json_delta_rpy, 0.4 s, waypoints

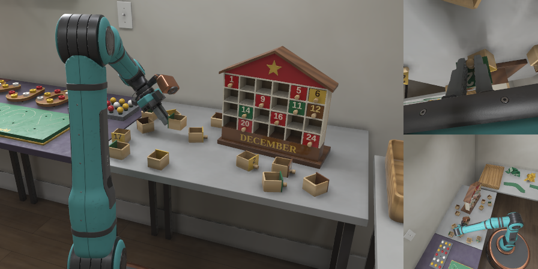R 615 164 65, 9 -64 -76, 99 15 -1, 13. Base. Camera -514 -685 671, 77 47 -43, 52 -85 1

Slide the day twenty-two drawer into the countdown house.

{"arm": {"position": {"x": -37.1, "y": -103.3, "z": 28.0}, "rotation": {"roll": 2.7, "pitch": -0.1, "yaw": 31.1}, "grip": 0.09}, "base": {"forward": -0.1, "left": -0.2, "turn_left": 0.0}}
